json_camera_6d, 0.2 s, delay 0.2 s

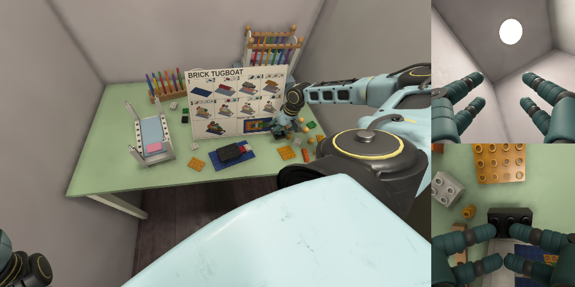R 296 -55 767, 0 54 84, -97 21 -14, 12, tips 19 -14 109, 19 14 109, -19 8 105, -19 -8 105. L -315 84 147, 15 -74 -66, 81 -30 51, 46, tips 19 31 131, 19 -32 131, -19 -31 131, -19 31 131. Base. Head -34 57. Camera 659, 0 -54 -84
{"right": {"position": [0.296, -0.055, 0.767], "rotation": [0.249, 0.814, -0.524, -0.969, 0.208, -0.136], "gripper": 0.012, "thumb": [0.019, -0.014, 0.109], "index": [0.019, 0.014, 0.109], "middle": [-0.019, 0.008, 0.105], "ring": [-0.019, -0.008, 0.105]}, "left": {"position": [-0.315, 0.084, 0.147], "rotation": [0.572, 0.606, -0.553, 0.807, -0.296, 0.511], "gripper": 0.046, "thumb": [0.019, 0.031, 0.131], "index": [0.019, -0.032, 0.131], "middle": [-0.019, -0.031, 0.131], "ring": [-0.019, 0.031, 0.131]}, "base": [0.000, 0.000, 0.000], "head": [-0.602, 1.000]}

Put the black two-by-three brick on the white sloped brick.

{"right": {"position": [0.239, -0.058, 0.724], "rotation": [0.289, 0.806, -0.517, -0.957, 0.242, -0.157], "gripper": 0.000, "thumb": [0.019, -0.011, 0.106], "index": [0.019, 0.007, 0.105], "middle": [-0.019, 0.008, 0.105], "ring": [-0.019, -0.008, 0.105]}, "left": {"position": [-0.315, 0.084, 0.147], "rotation": [0.572, 0.606, -0.553, 0.807, -0.296, 0.510], "gripper": 0.046, "thumb": [0.019, 0.032, 0.130], "index": [0.019, -0.032, 0.131], "middle": [-0.019, -0.032, 0.131], "ring": [-0.019, 0.031, 0.132]}, "base": [0.000, 0.000, 0.000], "head": [-0.601, 1.000]}
